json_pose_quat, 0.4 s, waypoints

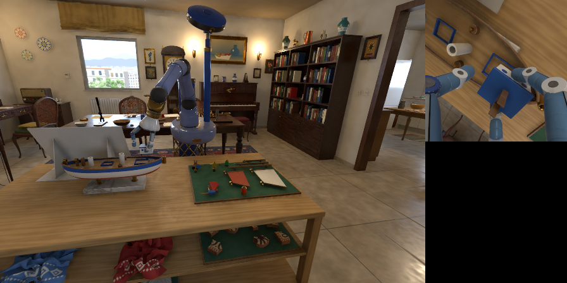R 603 -253 196, 0 -33 -94, -1 94 -33, 53, tips 0 -41 147, 27 16 147, -27 15 147. Base. Camera 1521 -104 507, -93 18 -31, 19 98 2
{"arm": {"position": [0.603, -0.253, 0.196], "rotation": [0.000, -0.008, 0.986, -0.169], "gripper": 0.053, "thumb": [0.000, -0.041, 0.147], "index": [0.027, 0.016, 0.147], "middle": [-0.027, 0.015, 0.147]}, "base": [0.000, 0.000, 0.000]}

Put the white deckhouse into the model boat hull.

{"arm": {"position": [0.612, -0.280, 0.169], "rotation": [-0.001, -0.005, 0.985, -0.174], "gripper": 0.037, "thumb": [0.000, -0.040, 0.147], "index": [0.013, 0.015, 0.143], "middle": [-0.012, 0.014, 0.143]}, "base": [0.000, -0.001, 0.000]}
